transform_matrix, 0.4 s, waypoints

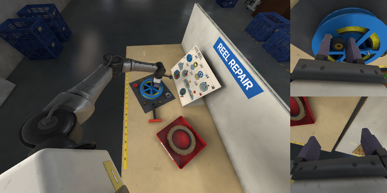R 400 -340 361, 0 0 -100, 0 -100 0, 94. L 591 394 69, 0 0 -100, -79 -62 0, 37. Head 52 60. Camera 200 53 742, 30 39 -87, 79 -61 0
right matrix: 1.000 0.001 0.001 0.400 0.001 -1.000 -0.001 -0.340 0.001 0.001 -1.000 0.361; gripper: 0.094
left matrix: 0.619 -0.785 -0.003 0.591 -0.785 -0.619 -0.001 0.394 -0.001 0.003 -1.000 0.069; gripper: 0.037
head: 0.916 1.054

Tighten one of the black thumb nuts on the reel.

left matrix: 0.625 -0.781 -0.002 0.592 -0.781 -0.625 -0.002 0.394 0.000 0.003 -1.000 0.070; gripper: 0.000
head: 0.913 1.053
